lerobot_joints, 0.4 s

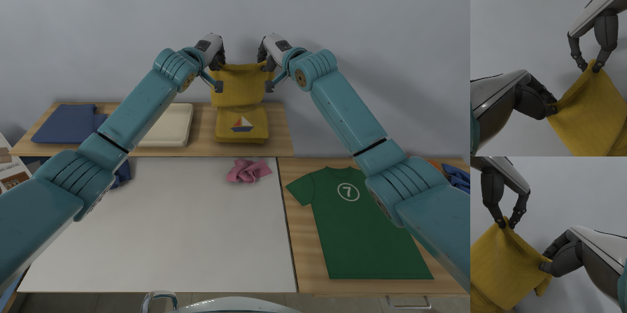R joints 54 11 -34 71 20 -35 16, 707 -80 552, 62 23 -75, 70 26 67, 7, tips 15 33 124, 20 54 126, 5 56 126. L joints 57 8 -40 68 11 -35 26, 707 42 553, 63 -22 -74, -70 25 -67, 4, tips 12 -34 125, 21 -49 125, 4 -56 126. Torso joints 603. Base. Head 0 50. Camera 90 0 856, 65 0 -76, 0 -100 0
{"right_j1.pos": 54.0, "right_j2.pos": 11.1, "right_j3.pos": -34.4, "right_j4.pos": 70.7, "right_j5.pos": 19.7, "right_j6.pos": -34.5, "right_j7.pos": 15.7, "right_grip.pos": 7, "right_thumb_x.pos": 14.7, "right_thumb_y.pos": 33.1, "right_thumb_z.pos": 124.3, "right_index_x.pos": 19.6, "right_index_y.pos": 53.9, "right_index_z.pos": 125.6, "right_middle_x.pos": 4.7, "right_middle_y.pos": 55.9, "right_middle_z.pos": 125.6, "left_j1.pos": 56.5, "left_j2.pos": 7.9, "left_j3.pos": -39.8, "left_j4.pos": 68.1, "left_j5.pos": 11.3, "left_j6.pos": -34.5, "left_j7.pos": 26.1, "left_grip.pos": 4, "left_thumb_x.pos": 11.7, "left_thumb_y.pos": -33.8, "left_thumb_z.pos": 124.7, "left_index_x.pos": 20.7, "left_index_y.pos": -49.5, "left_index_z.pos": 125.4, "left_middle_x.pos": 3.6, "left_middle_y.pos": -55.6, "left_middle_z.pos": 126.3, "t1.pos": 602.5, "forward.pos": 0.0, "left.pos": 0.0, "turn_left.pos": 0.0, "pan.pos": 0.0, "tilt.pos": 49.7}

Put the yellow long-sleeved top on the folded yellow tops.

{"right_j1.pos": 48.5, "right_j2.pos": 12.5, "right_j3.pos": -33.4, "right_j4.pos": 78.3, "right_j5.pos": 16.5, "right_j6.pos": -37.0, "right_j7.pos": 17.9, "right_grip.pos": 0, "right_thumb_x.pos": 17.5, "right_thumb_y.pos": 52.9, "right_thumb_z.pos": 117.5, "right_index_x.pos": 19.5, "right_index_y.pos": 39.3, "right_index_z.pos": 119.4, "right_middle_x.pos": 4.9, "right_middle_y.pos": 48.5, "right_middle_z.pos": 122.1, "left_j1.pos": 51.3, "left_j2.pos": 9.6, "left_j3.pos": -39.2, "left_j4.pos": 75.6, "left_j5.pos": 8.7, "left_j6.pos": -37.3, "left_j7.pos": 27.6, "left_grip.pos": 0, "left_thumb_x.pos": 17.0, "left_thumb_y.pos": -57.0, "left_thumb_z.pos": 116.1, "left_index_x.pos": 19.4, "left_index_y.pos": -34.7, "left_index_z.pos": 119.6, "left_middle_x.pos": 4.2, "left_middle_y.pos": -47.3, "left_middle_z.pos": 122.0, "t1.pos": 602.5, "forward.pos": -0.1, "left.pos": 0.2, "turn_left.pos": 0.0, "pan.pos": -0.1, "tilt.pos": 49.5}
